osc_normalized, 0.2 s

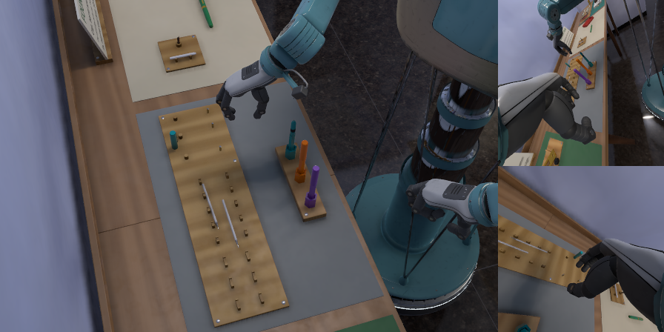R 396 -340 148, 0 0 -100, 59 -80 0, 38, tips 15 20 124, 21 73 125, 4 73 125. L 421 99 206, 0 0 -100, 0 100 0, 29, tips 16 -17 107, 16 -77 108, 6 -44 75. Base. Camera 1018 160 1097, -45 -35 -82, -62 79 0

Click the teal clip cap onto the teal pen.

[0.168, -0.273, -0.096, 0.004, 0.005, -0.217, 0.22, 0.000, 0.000, 0.000, 0.000, 0.000, 0.000, 0.000, 0.000, 0.000, 0.000, 0.000, 0.000, 0.000, 0.000, 0.000, 0.39, 0.000, 0.000, 0.000, 0.000, 0.000, 0.000, 0.000, 0.000, 0.000, 0.000, 0.000, 0.000]
